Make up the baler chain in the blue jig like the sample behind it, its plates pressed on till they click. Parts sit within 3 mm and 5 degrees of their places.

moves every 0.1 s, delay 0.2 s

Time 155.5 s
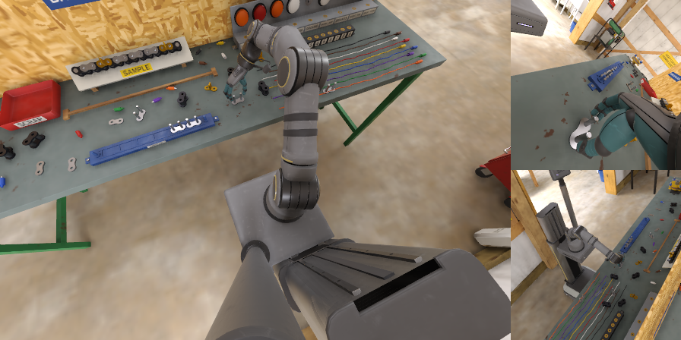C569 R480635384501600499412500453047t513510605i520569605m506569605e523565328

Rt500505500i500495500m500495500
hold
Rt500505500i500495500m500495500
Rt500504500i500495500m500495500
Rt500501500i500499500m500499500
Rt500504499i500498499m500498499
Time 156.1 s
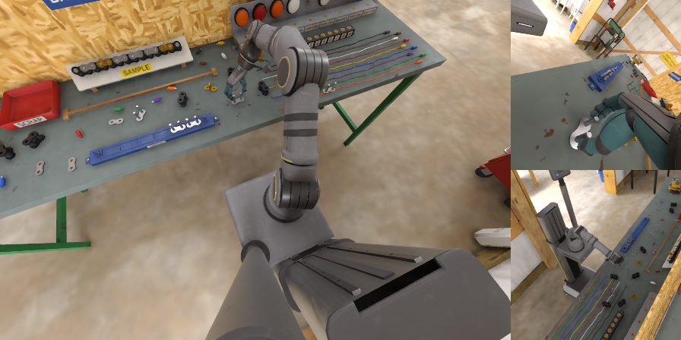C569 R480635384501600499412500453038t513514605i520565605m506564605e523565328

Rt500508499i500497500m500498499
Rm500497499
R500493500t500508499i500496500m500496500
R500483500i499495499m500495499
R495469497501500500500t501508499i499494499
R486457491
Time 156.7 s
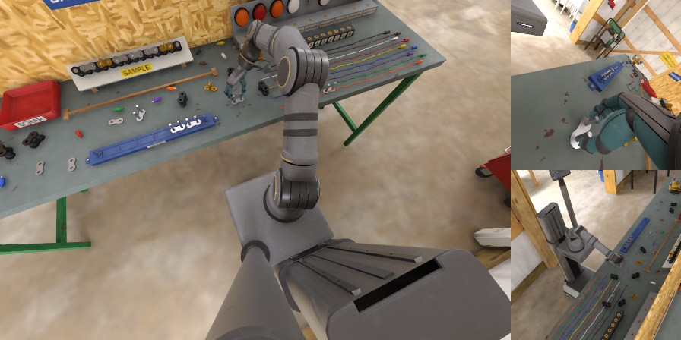C569 R480635384501600499412500453034t513516605i520563606m505563605e523565328

R471456481502501501500
R455464470503502501500
R442477461504503501500
R434488457505503501500
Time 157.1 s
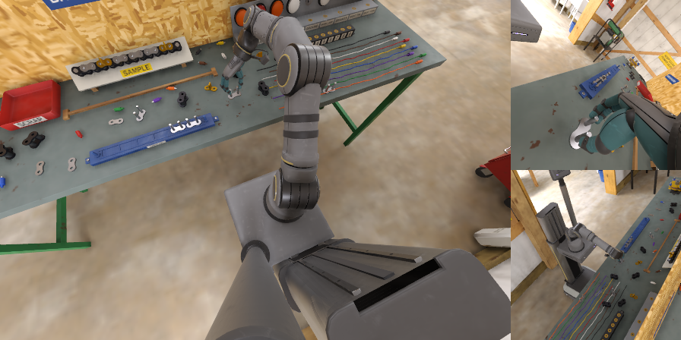C569 R477624382501600501412501453033t513516605i520562606m505562605e522560324

R431495455505503501500
R430498454505503501500
R431499454505503501500
R431499454505503501500
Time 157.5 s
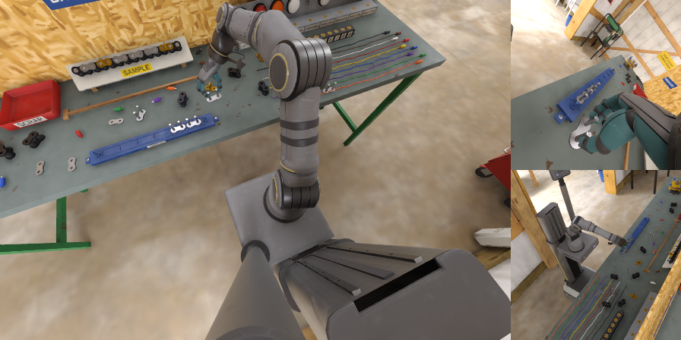C569 R457618370500600506410502456033t513516605i520562606m505562605e517553316

R431499455505503501500
R430500455505503501500
R432502456504503501500
R437506458504502502500
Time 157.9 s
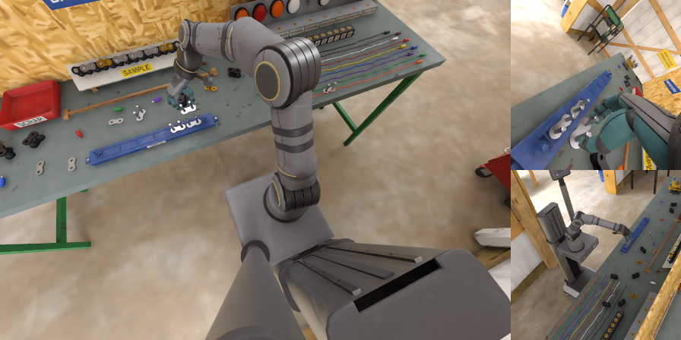C569 R434618356500599511409504459033t513516605i520562606m505562605e510550310

R449513467
R467523478
R484527489501501501500
R495525496
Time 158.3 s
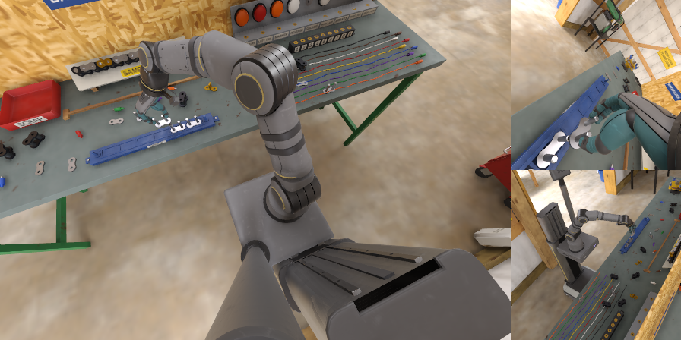C569 R412621341499599516408505462033t513516605i520562606m505562605e500553308

R499518499
hold
hold
hold
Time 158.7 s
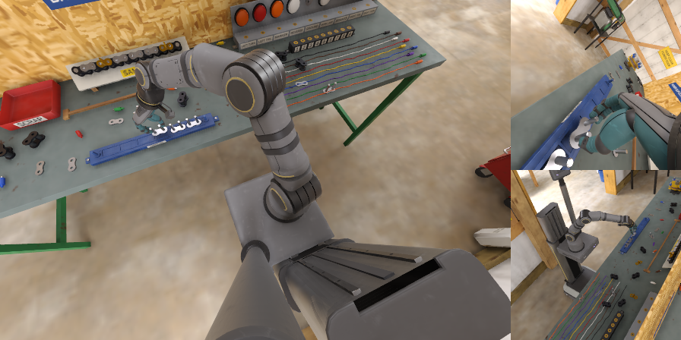C569 R409628340499599517407505463033t513516605i520562606m505562605e498554309

hold
hold
hold
R502499501
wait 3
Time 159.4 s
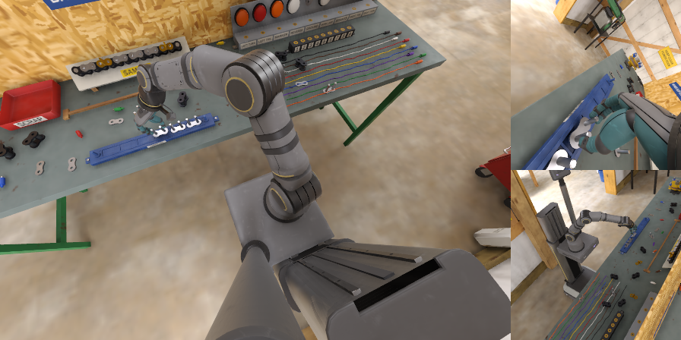C569 R409629340499599517407505463033t513516605i520562606m505562605e498555310

hold
R501501501
R501504501500499500500
R501505501
R500505501
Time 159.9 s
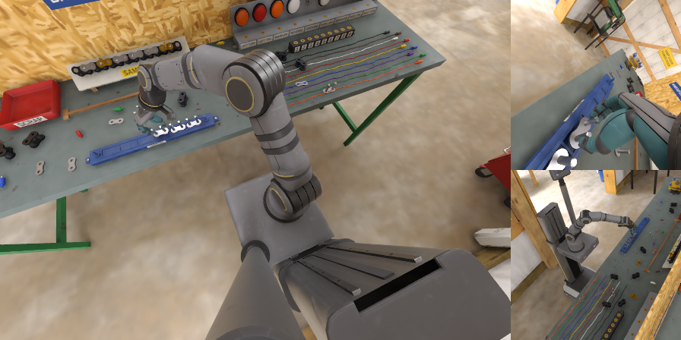C569 R409629340499599517407505463033t513516605i520562606m505562605e498555310

R500503499500501500500
R499502497
R499500498496501500500e497501499
R500500501492501500500
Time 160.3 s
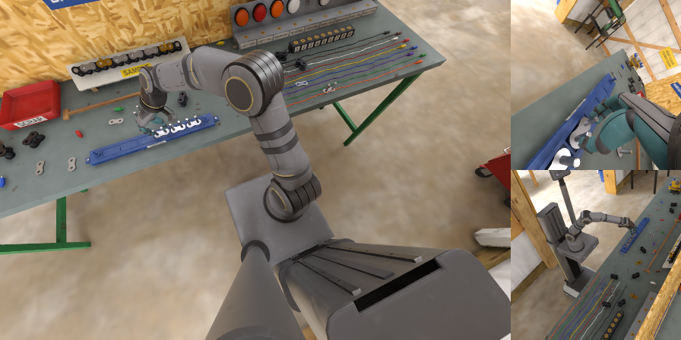C569 R409631340499599517407505462033t513516605i520562605m505562605e498555310

R500500504489500499500
R501500505487500499500
R501500504490500499500
R501500503
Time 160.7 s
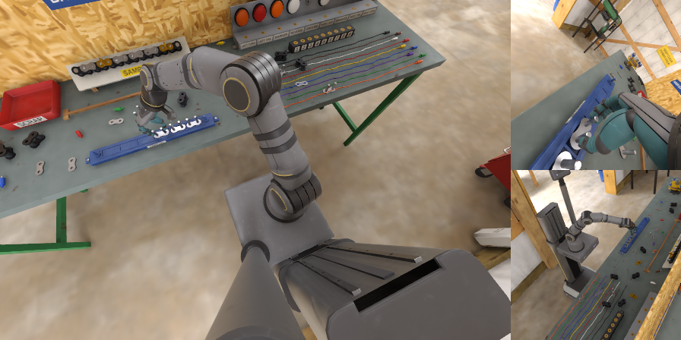C569 R409631340500600507407502463033t513516605i520562605m505561605e496557312

hold
hold
hold
Rt501506499i499497499m500498500
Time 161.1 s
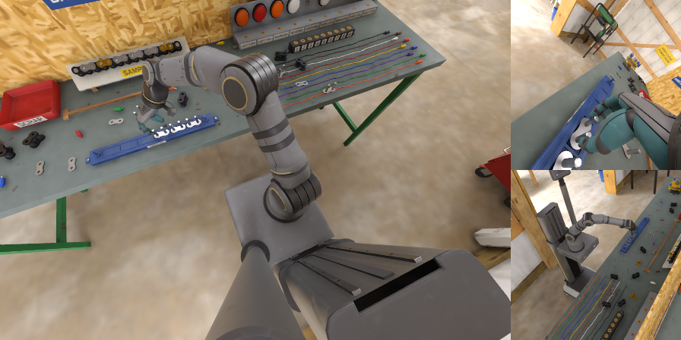C569 R409632340500600502407501463033t513516605i520562605m505561605e496559314

Rt500502500i500499500m500499500
Rt500499500i500501500m500501500
R501496500t500499500i500501500m500501500
R501488500t500498500i500502500m500502500
R503480502t500498500i500503500m500503500
R514478510500506500500t500495500i500506500m500506500
R529482521500512500500m500506500
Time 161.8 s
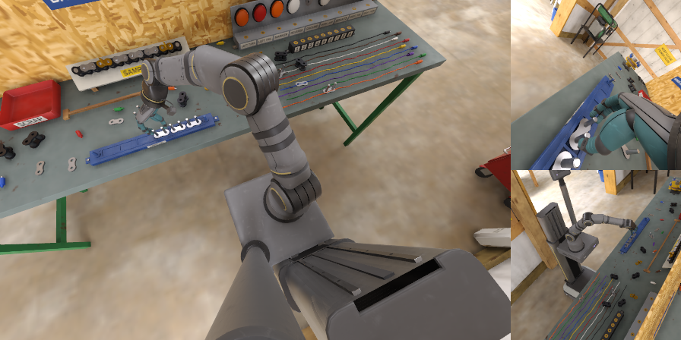C569 R409630340500600502407501463037t513514605i520564606m505563605e496559314

R547488533500521500500m500504500
R559494542500528501500t500499500
R565497546500534501500
R567499547499537501500
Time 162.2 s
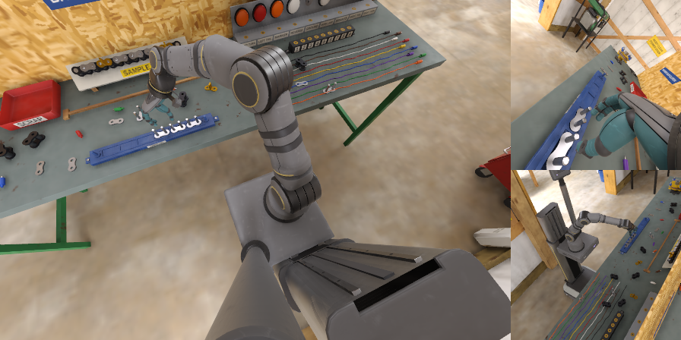C569 R421624349500600502402500481047t513509605i520569606m505569605e504552310

R565499545499538500500
R563500544499539500500
R560500542500539500500
R559500541500539500500
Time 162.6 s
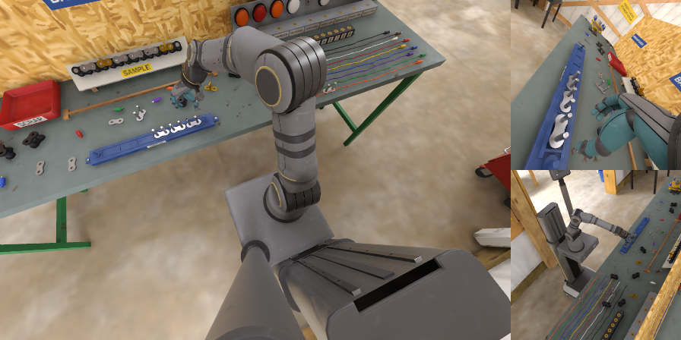C569 R442624363500600501402499522047t513509605i520569606m505569605e513546304

R557499540500539500500
R556499540500539500500
R555500539500540500500
R554499539500540500500
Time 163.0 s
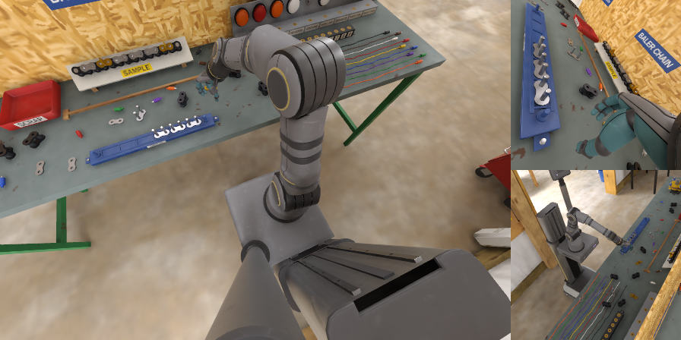C569 R458624375500600501418499557047t513509605i520569606m505569605e516544300

R554500539500540500500
R554500539500539500500
R556500539500539500500
R557499540500539500500
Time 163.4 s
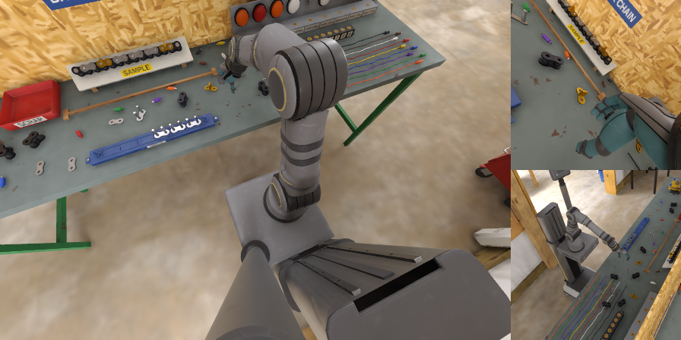C569 R477624388500600500455500589047t513509605i520569606m505569605e515544299

R558499541500540500500
R559500543500540499500
R562500545500540499500
R564500546500539499500
